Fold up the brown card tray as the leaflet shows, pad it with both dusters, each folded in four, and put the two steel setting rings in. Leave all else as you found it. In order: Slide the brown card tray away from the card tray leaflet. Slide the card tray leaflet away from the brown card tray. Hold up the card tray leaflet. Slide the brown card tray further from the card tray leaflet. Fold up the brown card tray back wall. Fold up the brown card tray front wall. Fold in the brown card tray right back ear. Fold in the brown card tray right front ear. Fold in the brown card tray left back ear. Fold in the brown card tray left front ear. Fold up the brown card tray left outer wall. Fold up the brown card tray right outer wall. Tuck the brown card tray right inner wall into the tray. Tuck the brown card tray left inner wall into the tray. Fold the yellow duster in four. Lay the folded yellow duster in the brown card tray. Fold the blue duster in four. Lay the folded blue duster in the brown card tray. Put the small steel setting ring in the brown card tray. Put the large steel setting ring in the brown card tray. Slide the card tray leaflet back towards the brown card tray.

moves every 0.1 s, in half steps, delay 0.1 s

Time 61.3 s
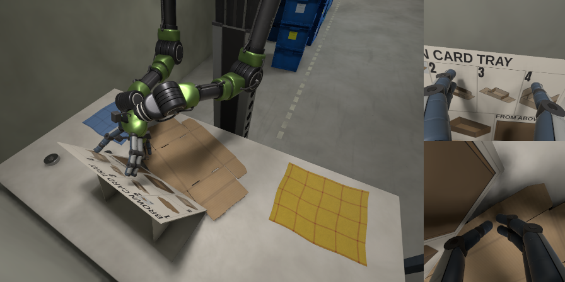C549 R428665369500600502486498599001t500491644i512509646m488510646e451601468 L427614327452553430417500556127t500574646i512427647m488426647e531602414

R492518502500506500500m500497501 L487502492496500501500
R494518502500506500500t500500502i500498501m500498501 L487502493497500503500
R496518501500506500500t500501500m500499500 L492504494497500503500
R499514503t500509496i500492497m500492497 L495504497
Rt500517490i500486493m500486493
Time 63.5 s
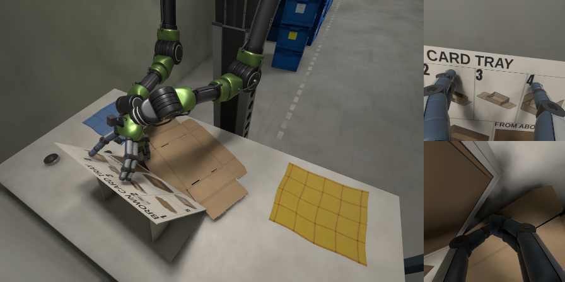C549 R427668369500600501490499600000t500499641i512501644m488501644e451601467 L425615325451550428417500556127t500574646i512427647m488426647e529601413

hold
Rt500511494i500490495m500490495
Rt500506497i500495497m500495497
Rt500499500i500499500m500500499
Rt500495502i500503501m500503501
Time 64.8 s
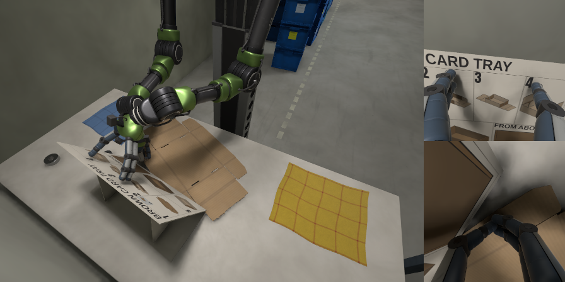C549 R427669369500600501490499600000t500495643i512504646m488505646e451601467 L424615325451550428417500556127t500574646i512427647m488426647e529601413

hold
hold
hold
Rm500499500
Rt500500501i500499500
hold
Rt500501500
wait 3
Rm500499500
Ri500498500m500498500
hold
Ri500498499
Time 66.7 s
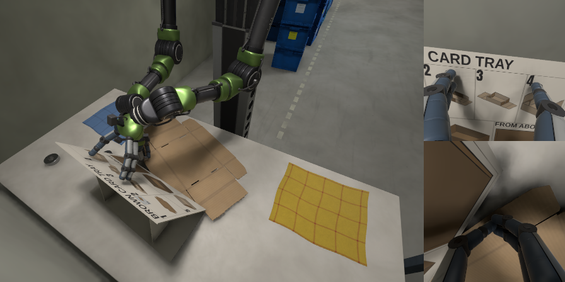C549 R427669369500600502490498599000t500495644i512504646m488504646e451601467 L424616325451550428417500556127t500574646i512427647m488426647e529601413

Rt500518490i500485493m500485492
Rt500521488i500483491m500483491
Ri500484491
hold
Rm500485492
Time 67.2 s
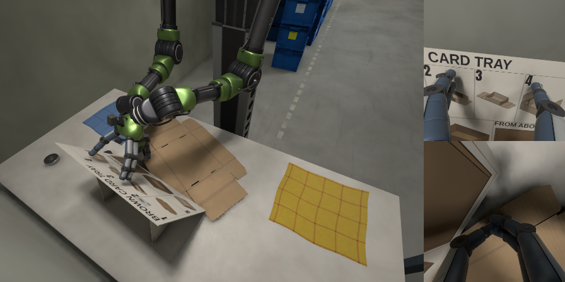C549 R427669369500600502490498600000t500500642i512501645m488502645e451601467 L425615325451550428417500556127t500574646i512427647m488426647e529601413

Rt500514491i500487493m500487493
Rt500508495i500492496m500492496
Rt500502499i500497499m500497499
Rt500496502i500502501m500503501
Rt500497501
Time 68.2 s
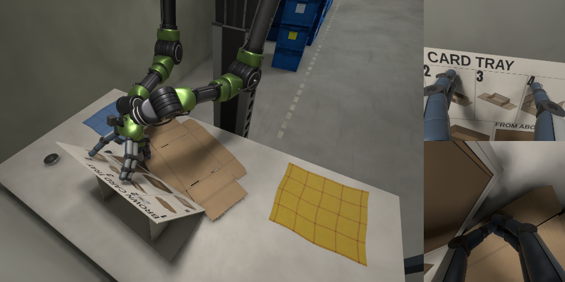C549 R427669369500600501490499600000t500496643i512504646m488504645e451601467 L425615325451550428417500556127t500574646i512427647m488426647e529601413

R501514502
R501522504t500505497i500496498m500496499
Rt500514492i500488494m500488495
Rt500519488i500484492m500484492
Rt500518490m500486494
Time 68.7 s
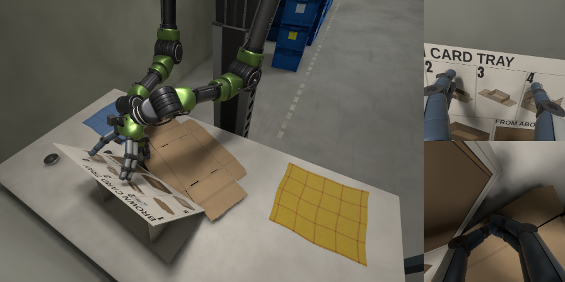C549 R427668368500600501490499600000t500499641i512501644m488501643e451601467 L425615325451550428417500556127t500574646i512427647m488426647e529601413

hold
hold
R502522506i500486494m500487495
R502524506
R502528506
R502530506
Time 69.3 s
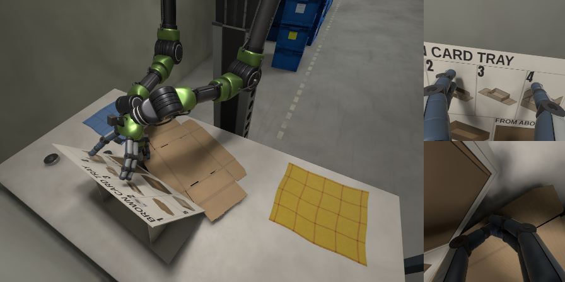C549 R427668368500600500490500600000t500500641i512500643m488500643e451601467 L425615325451550428417500556127t500574646i512427647m488426647e529601413

R502532506
R502534506
hold
hold
R502536506
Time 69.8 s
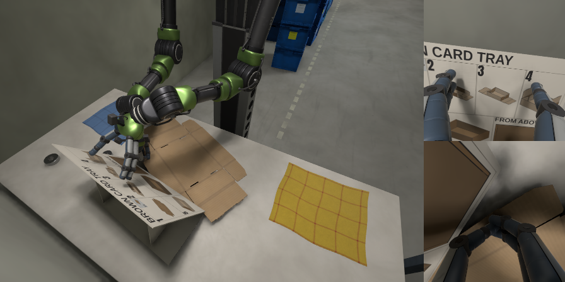C549 R427668368500600500490500600000t500500641i512500643m488500642e451601466 L425615326451550428417500556127t500574646i512427647m488426647e529601413

R502538506
R502540508i500487494
R502542508
R502544508
R502546508
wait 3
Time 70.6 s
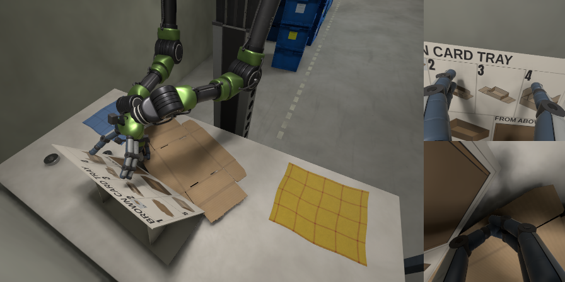C549 R427668368500600499490501600000t500501640i512499642m488500642e451601466 L425615326451550428417500556127t500574646i512427647m488426647e529601413

Rt500515492
hold
hold
hold
hold
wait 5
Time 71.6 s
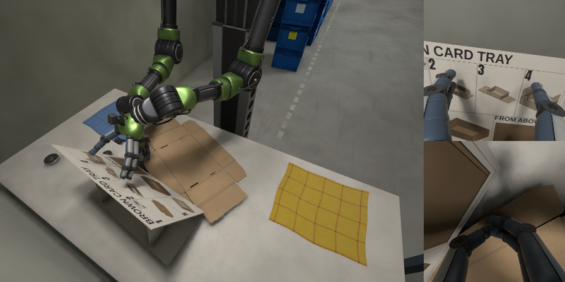C549 R427668368500600499490501600000t500501640i512499642m488499642e451601466 L425615326451550428417500556127t500574646i512427647m488426647e529601413

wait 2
R501542510
R501538508
R501534508
R501530508
R501526508
R502524508
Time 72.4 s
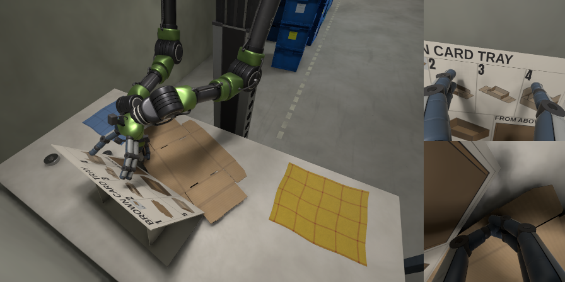C549 R427668368500600500490500600000t500500641i512499643m488499642e451601466 L425615326451550428417500556127t500574646i512427647m488426647e529601413

R502520508
R502518508
R502516508t500516491
hold
hold
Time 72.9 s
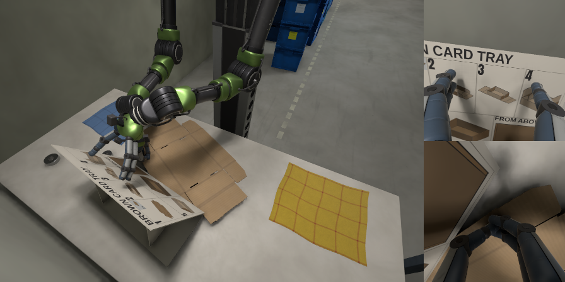C549 R427668368500600501490499600000t500500641i512499643m488499643e451601467 L425615325451550428417500556127t500574646i512427647m488426647e529601413

hold
hold
Rm500488494 L503500503
L504498507
L507496510
L508496512
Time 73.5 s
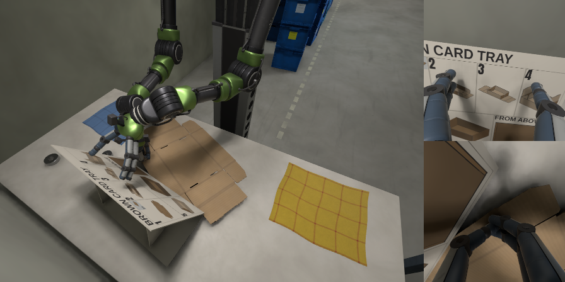C549 R427668368500600501490499600000t500501641i512499643m488499643e451601467 L425615326451550428417500556127t500574646i512427647m488426647e530601413

L509494514
L509494514
L509494514
L511496513
L508496512
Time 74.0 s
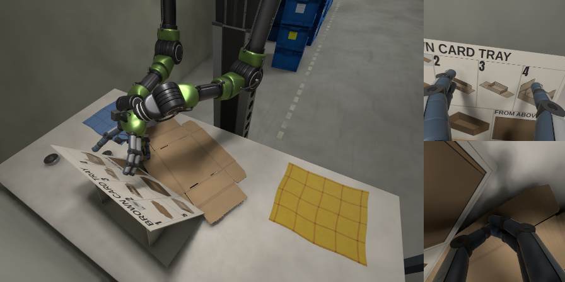C549 R427668368500600501490499600000t500501641i512499643m488499643e451601467 L427614328451550428417500556127t500574646i512427647m488426647e531602415

L507496510
hold
hold
hold
hold
hold
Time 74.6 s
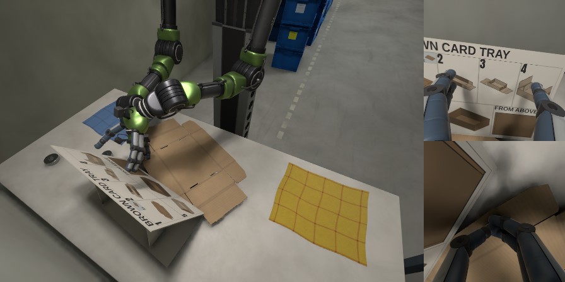C549 R427668368500600501490499600000t500501641i512499643m488499643e451601467 L428613330451550428417500556127t500574646i512427647m488426647e533603417

hold
L500502500
hold
hold
hold
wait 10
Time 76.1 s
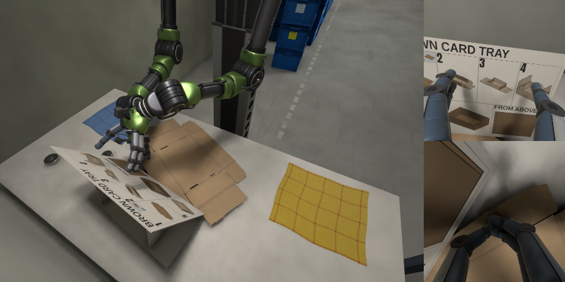C549 R427668368500600501490499600000t500501641i512499643m488499643e451601467 L428613330451550428417500556127t500574646i512427647m488426647e533603417

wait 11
R501512504
R501508504
R501506502
R501502502
R501498502
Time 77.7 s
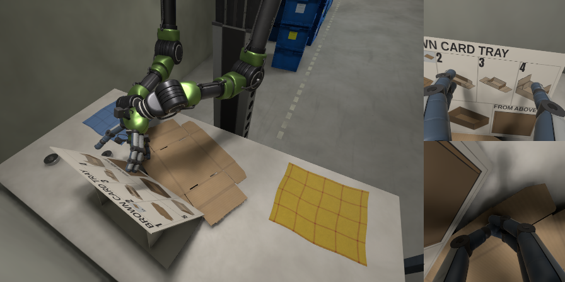C549 R427668368500600501490499600000t500501641i512499643m488499643e451601467 L428613330451550428417500556127t500574646i512427647m488426647e533603417

R501494504t500515491
R501488504t500509495i500493497m500493497
R503482503t500498501i500503501m500502501
R504480505t500483504i500516503m500516503
R504480507t500489503i500509502m500509502
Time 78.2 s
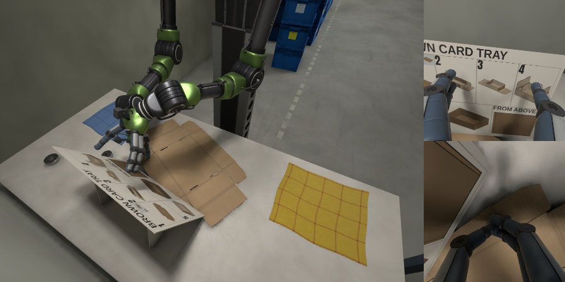C549 R427666369500600501490499600000t500499642i512502645m488502645e451601468 L428614330451550428417500556127t500574646i512427647m488426647e533603417

R503480510t500482503i500515502m500515502
R504480511t500494502i500505501m500505501
R504478513t500489500i500511500m500511500
R507478515t500496500i500505500m500505500
R507476517t500489500i500511500m500511500
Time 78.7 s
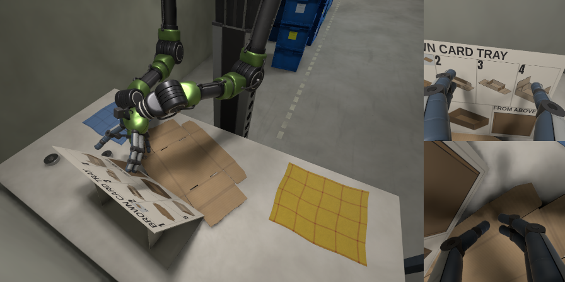C549 R427663370500600501490499600016t500482646i512516647m488516647e452602470 L428614330451550428417500556127t500574646i512427647m488426647e533603417

R507476517t500489500i500511500m500511500
R504482511
hold
R501498504
hold
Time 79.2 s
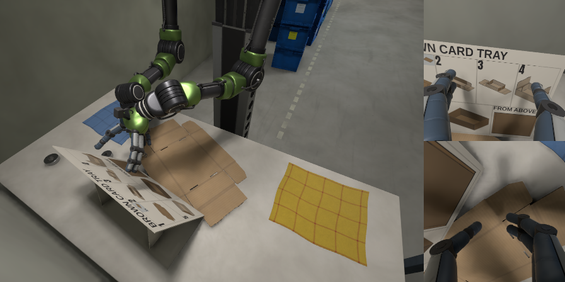C549 R428659373500600501490499600044t500469645i512529647m488529647e453603472 L428614330451550428417500556127t500574646i512427647m488426647e533603417

hold
hold
hold
hold
hold
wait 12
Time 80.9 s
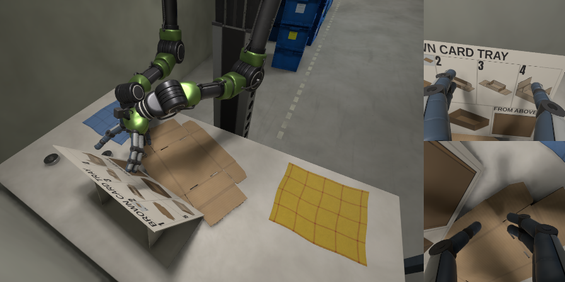C549 R428659373500600501490499600044t500469645i512530647m488530647e453603472 L428614330451550428417500556127t500574646i512427647m488426647e533603417

hold
hold
hold
hold
hold
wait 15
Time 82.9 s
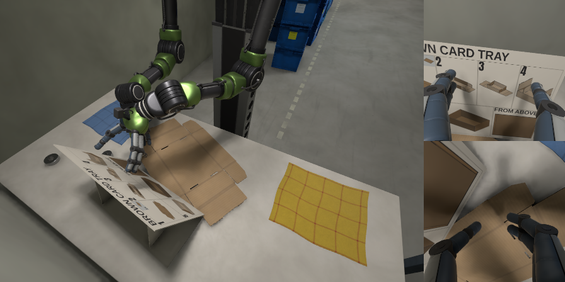C549 R428659373500600501490499600044t500469645i512530647m488530647e453603472 L428614330451550428417500556127t500574646i512427647m488426647e533603417

R497496503499492503500t500497500i500504500m500504500 L527506506506502494500
R493494504497486503500t500496500i500505500m500505500 L554514510513504488500
R492492507495480504500t500494500i500506500m500506500 L572520517519504481500
R494492506493478504500t500496500 L574522523521504479500
R493494504493478504500t500494500i500506500m500506500 L572526530521504479500
R492496502493478504500t500496500i500504500m500504500 L568528535521504479500
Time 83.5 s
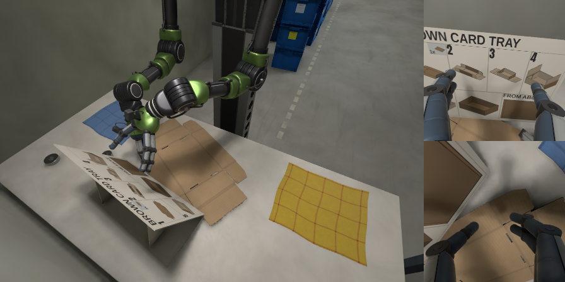C549 R427658374498600499480501598055t500463645i512535647m488535646e453603474 L438617333455561435419502558127t500574646i512427647m488426647e537604418

R494498500495480504500t500494500i500506500m500506500 L563530539521504481500
R496498499495478504500t500496500i500504500m500504500 L558532545523502480500
R497500499495476506500t500493500i500508500m500508500 L554534550522502478500
R499500496495474506500t500497500i500504500m500504500 L549536556521504479500
R503502495496472508500t500492500i500508500m500508500 L545540563521506479500
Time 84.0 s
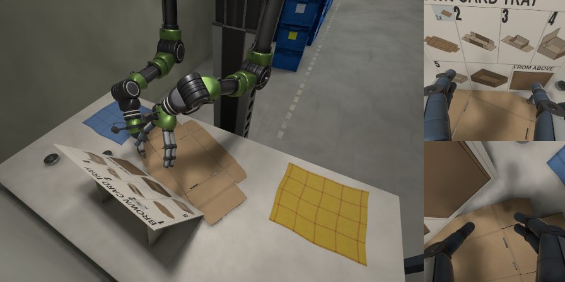C549 R425657373495600493462504592072t500455645i512544647m488544647e452603474 L453625343465578449421504561127t500574646i512427647m488426647e542605423

R501502491497472509500t500496500i500504500m500504500 L544544574523508480500
R503504489495472510500t500491500i500509500m500509500 L542550585524510478500
R505506488495472510500t500496500i500504500m500504500 L538552595524510478500
R507508487495472510500t500492500i500509500m500509500 L534556602522510478500
R506508486497472509500t500496500i500504500m500504500 L530560608523510480500
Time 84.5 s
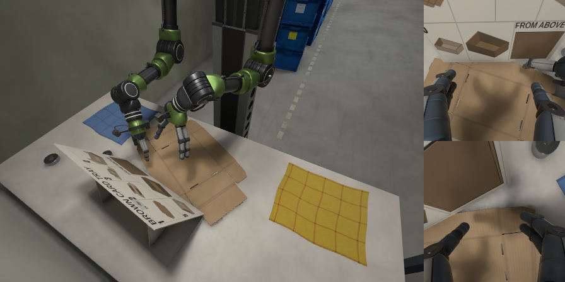C549 R426659371490599489443504582089t500446645i512553647m488553647e452603473 L462636361475590465426506567127t500574646i512427647m488426647e548606430

R505508484496472508500t500491500i500509500m500509500 L523560606523510480500
R505510484496472508500t500496500i500504500m500504500 L517560601525510480500
R503510484495472510500t500492500i500508500m500508500 L510556591524510478500
R506512486495472510500t500495500i500505500m500505500 L501554582523510480500
R504512486495472510500t500491500i500508500m500509500 L488550575518508484500
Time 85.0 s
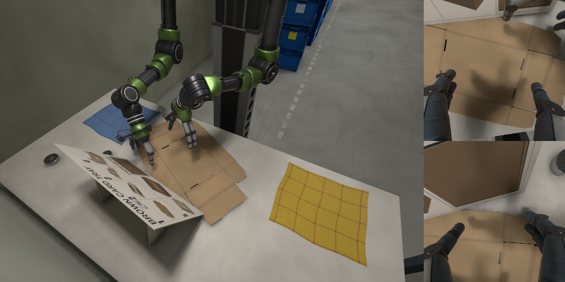C549 R427661367487598484428502570107t500437646i512562647m488562647e451602470 L466648381487597481431504572127t500574646i512427647m488426647e552606433

R504510486497472509500t500496500i500504500m500504500 L476546570513508489500
R502508487497472509500t500492500i500508500m500507500 L464544572510508491500
R503508489496474508500t500495500 L458542572510508493500
R501508491495480506500 L453540569510506493500
R499508492497488505500m500501500 L453538563510506493500
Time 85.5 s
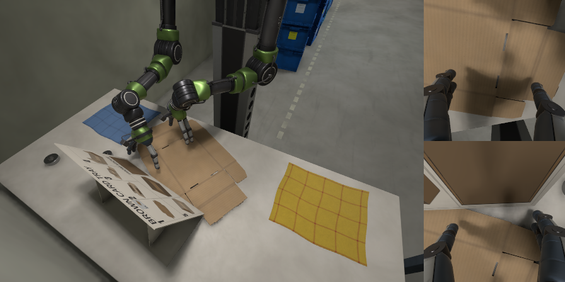C549 R427663363484596477414498551126t500425646i512574647m488574647e450601467 L460660399496600493437503577127t500574646i512427647m488426647e547606431

R499506492497492505500 L459534551508506493500
R499506492499494503500 L470530537509508495500
R499508492499494503500 L482524522
R498506492499494503500 L490522514
R498506494497494505500 L494518508
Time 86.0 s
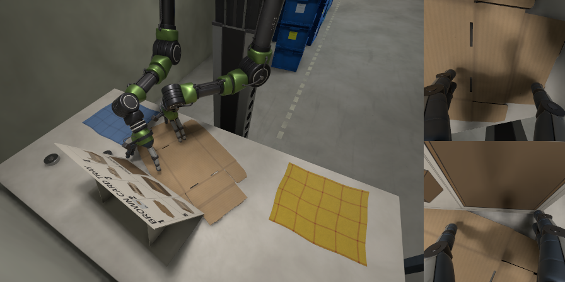C549 R427665361483595474411496546126t500425646i512574647m488574647e449600465 L452667408501600499440501580127t500574646i512427647m488426647e541605429

R499506496 L495516506500500500500
R501504497 L497514503
R501502497500498500500i500499500 L499514503
L501514502
L501512502t500501500
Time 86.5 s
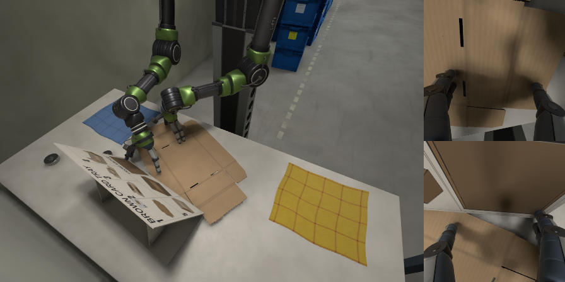C549 R427666360481594473410495544126t500425646i512576646m488574647e449600464 L451670409501600499440501580127t500575646i512426647m488426647e540605428

Ri500497501 L502516499
Ri500496501 L502518499
Ri500495501 L503520501t500501499
R498500501 L503522501
hold
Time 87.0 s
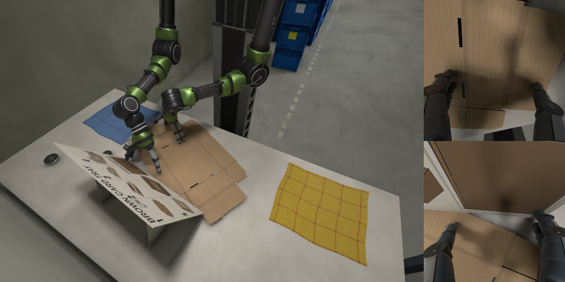C549 R427666360481595473410495544126t500425646i512575646m488574647e449600464 L451671409500600499440500580127t500575646i512425646m488425646e540605428

Li500502501
Lm500502501
Ri500498501 Li500503501
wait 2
L502522499i500503502
L502524499i500504502m500503501
L502528499
Ri500499501 L504530501t500501500
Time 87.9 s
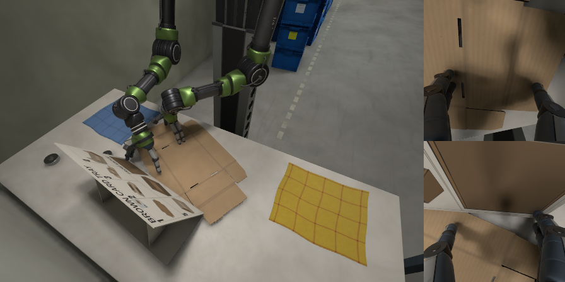C549 R427666360482594473410495544126t500425646i512573647m488574647e449600463 L451671409500600499440501580127t500575645i512425646m488425646e540605428

Ri500500501 L504534501
Ri500501500 Li500505502
Ri500501499 L502536499
hold
L504532501t500500501m500504502
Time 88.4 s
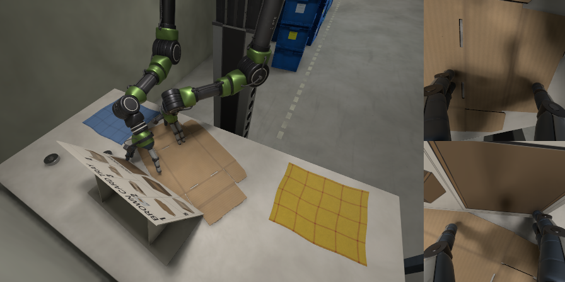C549 R427666360482595473410495543126t500425646i512573647m488574647e449600463 L451672409500600499440501580127t500576645i512425646m488425646e540605428

Ri500501500
L504532501i500506502m500505502
Lt500499500m500505502
Li500506503
R497500499
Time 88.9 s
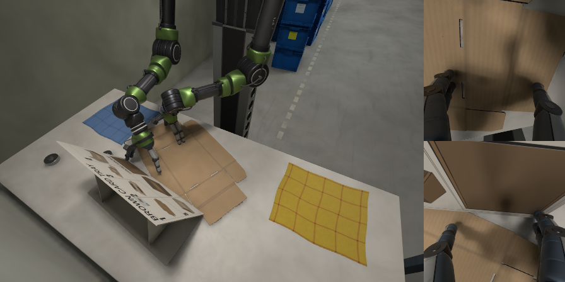C549 R427666360482595473410495543126t500425646i512574647m488574647e449600463 L451671408500600499440501580127t500576645i512425646m488425646e539605428

R497500497
R494502495 Lm500506503
R494502494 Li500507503
Lt500498501
R494502495
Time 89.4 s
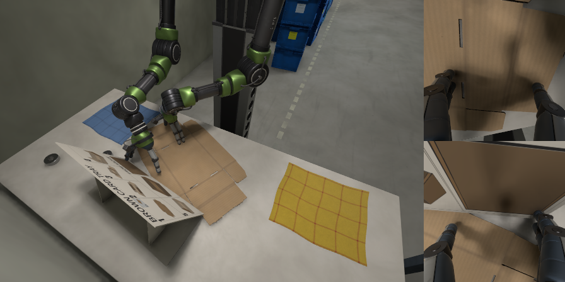C549 R427666360481595473410495544126t500425646i512574647m488574647e449599463 L451671409499600499440501580127t500576645i512425647m488425647e540605428

Li500508502m500506502
Lm500507502
hold
Ri500499500
Lt500497501i500509504m500507503
Ri500498501
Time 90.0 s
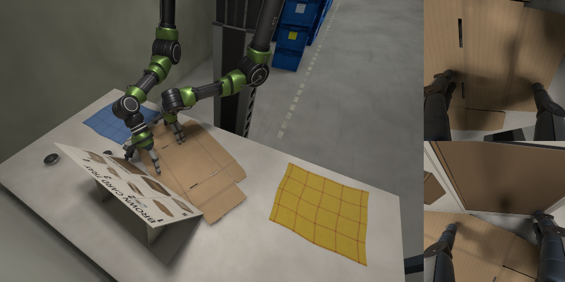C549 R427666360481594473410494544126t500425646i512575646m488574647e449599463 L451671409499600499440501580127t500576645i512425646m488425646e540605428

R494504495i500498501
R492504494 Lt500497501
R491504492 Li500510503m500508503
R491504490
Lt500496502
Li500510504
Ri500498501 Li500510504m500508503
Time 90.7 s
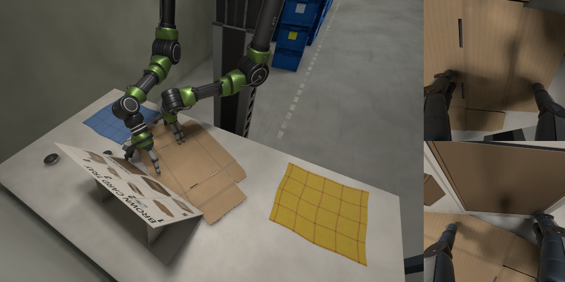C549 R426666359481595474411494545126t500425646i512574646m488574647e449599462 L451671408499600498440501580127t500576645i512425646m488425646e539605428

Li500511504
R491504492 Lm500509503
Lt500495502
hold
R489504491 Li500511504
hold
R488504489i500497501 Lt500495503
R488504487 Li500512504
R488506487 Lt500494503
R487504485 Lm500509504
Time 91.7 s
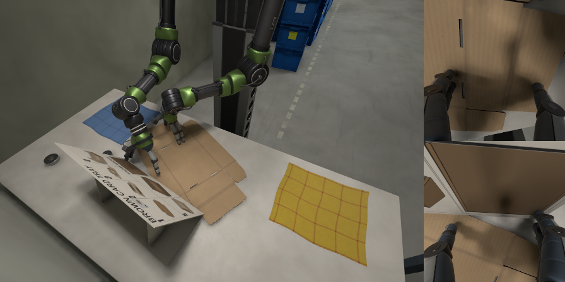C549 R426666359480595474412494546126t500425646i512574646m488574647e448599461 L450671408499600498440501580127t500576645i512425646m488426646e539605428

hold
R488504487 Lm500510504
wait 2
R488504487 Li500512504
hold
R485504486i500497502 Lt500494502
R484504484
R484504482 Lm500511503
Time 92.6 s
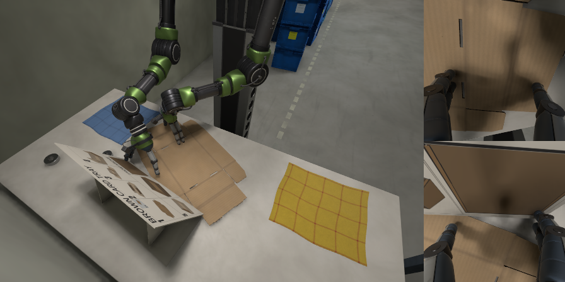C549 R426666359480595475412494547126t500425646i512574647m488574647e448599461 L450671408499600498440501580127t500576645i512426646m488425647e539605428

hold
R484504484 Li500512505
R485504486 Lt500493503
Ri500496501
Li500512504
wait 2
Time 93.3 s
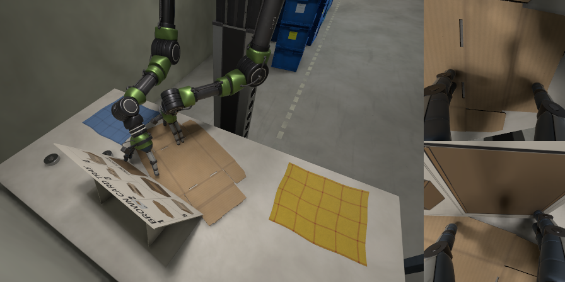C549 R426666358480595475412494548126t500425646i512574646m488574647e448598460 L450671408499600498440501580127t500576645i512426647m488426646e539605428

hold
L513536507i500512503
L513540507t500492503m500510504
L513542508
hold
L515544508m500511504
Lt500493503
Lm500512504
hold
Ri500496502
L515544508
Li500512504m500513505
R485504486
R484504484
R484504482
R484504482497486499500
R481504481
Lt500494503m500514504
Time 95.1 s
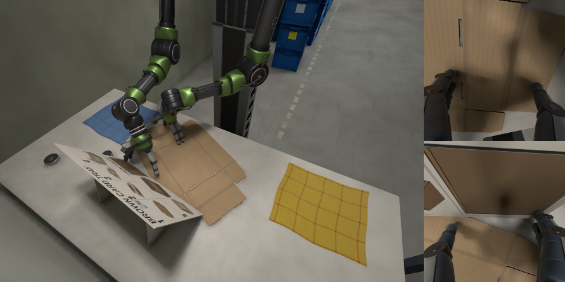C549 R426666358479595475413493548126t500425646i512574647m488574647e448598460 L450671408498600498440501580127t500575646i512426646m488425646e539605428

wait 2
L516546510m500515505
L516548510
L516550510i500511504
L518552509
hold
L518554509t500494502
Lm500516506
hold
L518554509m500517506
hold
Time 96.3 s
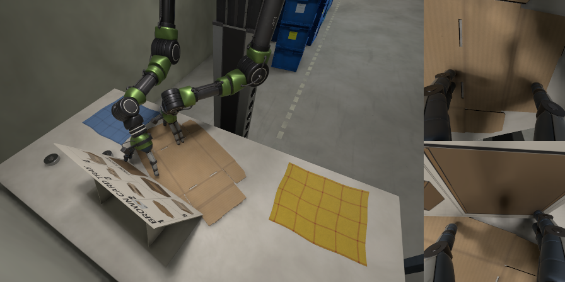C549 R426666358479595475413493548126t500425646i512574647m488574647e448598460 L450671408498600498440501580127t500575646i512426647m488425646e539605428

hold
R481504481 Lt500495502m500518505
R481504479
R480504477497482497500
R478504478 L518554511m500518505
R478504476 Lm500519505
R476506476496482499500i500494502
Lm500519506
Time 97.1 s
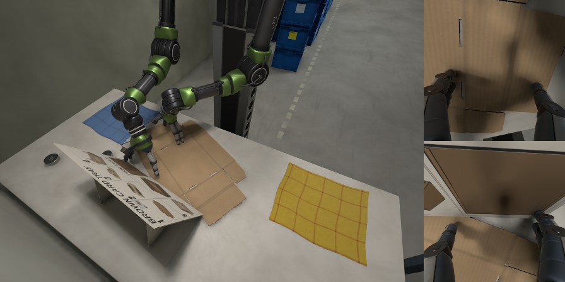C549 R426667358480595476413494548126t500425646i512575646m488574647e448598459 L450671408498600497440501580127t500575645i512426647m488425646e539605428

hold
R478504476 Lm500520506
hold
Ri500494502
hold
R476504476497478497500 Lm500521506
Ri500493503 Lm500521507
R475504474 L519554513t500495502
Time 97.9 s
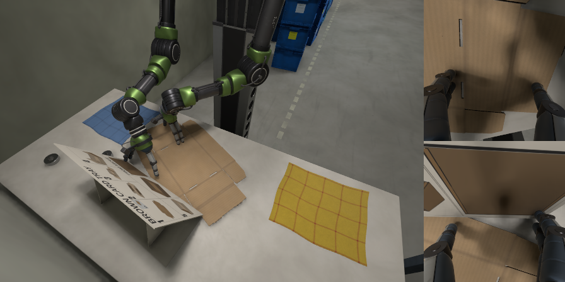C549 R426667358479595476413494548126t500425646i512575646m488574647e448598459 L450671408497600497440501580127t500575645i512426647m488425646e539605428

R474506472496478499500 Lm500522507
R474506471 L521554512
R472506471495476497500i500492504
hold
Ri500491504 Li500511504m500523506
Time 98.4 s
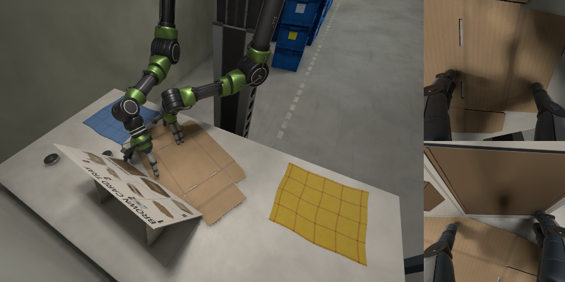C549 R425667357479595475413493548126t500425646i512575646m488574647e448598459 L449671408498600497440501580127t500575645i512426647m488425646e539605428

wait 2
Ri500491504
R472506471497474497500 Li500510504
R471506469i500490504 L522554516t500495503m500523507
hold
R469508470495474497500 Li500510503
R494506495500500500500i500489503 L494504495500500500500i500510503m500524506
